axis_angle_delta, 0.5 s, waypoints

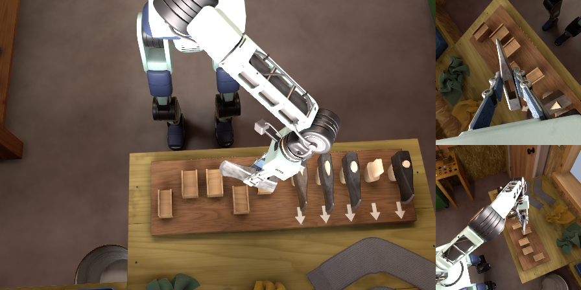R 542 148 223, 1 -40 -92, -90 40 -18, 25. Base. Camera 844 41 1262, -35 2 -94, 6 100 0

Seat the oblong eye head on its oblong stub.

position: -0.2 9.2 0.3; rotation: -0.01 0.08 1.00 34.7; gripper: 0.0
